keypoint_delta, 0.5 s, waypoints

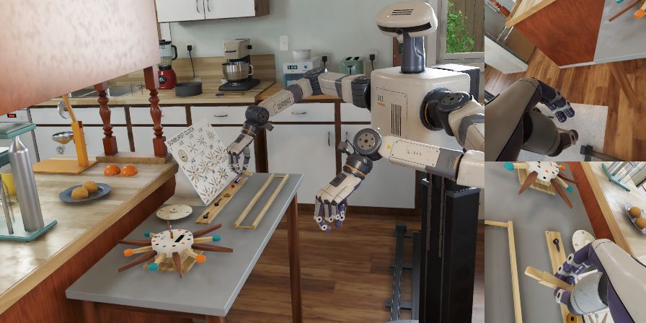R -53 646 1930, 1 100 1, -83 1 -56, 6, tips 15 36 124, 25 56 126, 6 57 125, -10 43 56, -22 42 51. L 185 577 1243, 0 100 0, 93 0 36, 17, tips 15 -31 125, 23 -63 126, 7 -63 125, -10 -41 66, -22 -39 59. Base. Camera 1593, -2 30 95, 100 8 0

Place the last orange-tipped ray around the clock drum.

R387500333498499485501499513t504518494i497490496m499491496r500500500l501499500 L500500500500500499500500499m500500500r500500500l500500500 B500500500
